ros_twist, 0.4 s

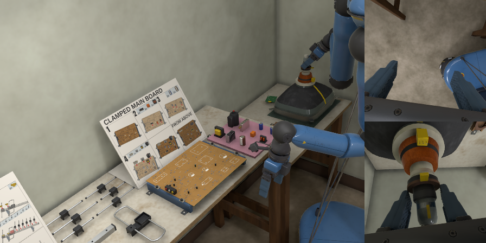R 211 -634 271, 64 -17 -75, 26 97 1, 51. L 363 302 226, 19 6 -98, -46 -88 -14, 94. Base. Camera 321 1402 1174, 25 -82 -51, -97 -21 -12

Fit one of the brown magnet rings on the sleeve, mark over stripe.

right_twist: {linear: {x: 0.000, y: 0.000, z: -0.001}, angular: {x: 0.00, y: 0.00, z: 0.01}}
right_gripper: {position: 0.063}
left_twist: {linear: {x: 0.000, y: 0.000, z: 0.000}, angular: {x: 0.00, y: 0.00, z: 0.00}}
left_gripper: {position: 0.094}
cmd_vel: {linear: {x: 0.000, y: 0.000}, angular: {z: 0.000}}
